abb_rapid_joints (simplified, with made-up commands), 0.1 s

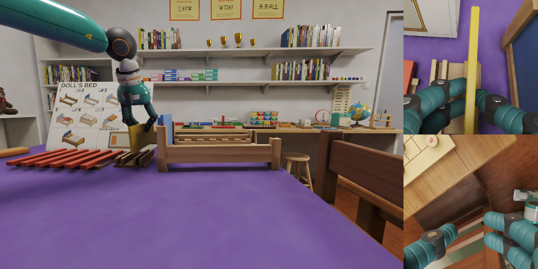R joints 135 105 -85 133 111 -91 -122, 375 -293 970, 9 0 -100, -100 0 -9, 25, tips 0 -22 145, 12 21 146, -12 21 147. L joints 125 113 -103 115 -105 65 -24, 501 503 890, 40 25 -88, 53 -85 0, 2, tips 0 10 145, 12 -9 146, -12 -9 146. Torso joints 368. Base. Head 34 9. Camera 170 52 949, 82 56 -15, 56 -83 0
T_ROB_R: MoveAbsJ [135.2,104.5,-84.7,133.4,111.3,-90.9,-122.2], v10, fine, tool0;
T_ROB_R: g_MoveTo 25.1;
T_ROB_R: Set_thumb [0.0,-21.6,145.0];
T_ROB_R: Set_index [11.5,20.5,146.2];
T_ROB_R: Set_middle [-11.5,20.6,147.0];
T_ROB_L: MoveAbsJ [125.0,113.3,-103.0,115.3,-104.8,65.5,-24.4], v10, fine, tool0;
T_ROB_L: g_MoveTo 1.7;
T_ROB_L: Set_thumb [0.0,9.8,144.7];
T_ROB_L: Set_index [11.5,-9.2,146.1];
T_ROB_L: Set_middle [-11.5,-8.8,146.5];
Set_torso [367.6];
Set_base [0.0,0.0,0.0];
Set_head [34.3,8.5];

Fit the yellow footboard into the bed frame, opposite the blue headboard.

T_ROB_R: g_MoveTo 25.0;
T_ROB_R: Set_thumb [0.0,-21.6,145.1];
T_ROB_R: Set_index [11.5,20.3,146.2];
T_ROB_R: Set_middle [-11.5,21.0,146.8];
T_ROB_L: MoveAbsJ [127.0,113.8,-99.0,114.2,-101.5,70.7,-27.4], v200, fine, tool0;
T_ROB_L: g_MoveTo 0.0;
T_ROB_L: Set_thumb [0.0,-15.4,129.3];
T_ROB_L: Set_index [11.5,10.9,136.3];
T_ROB_L: Set_middle [-11.5,12.0,135.7];
Set_base [-0.1,0.0,0.0];
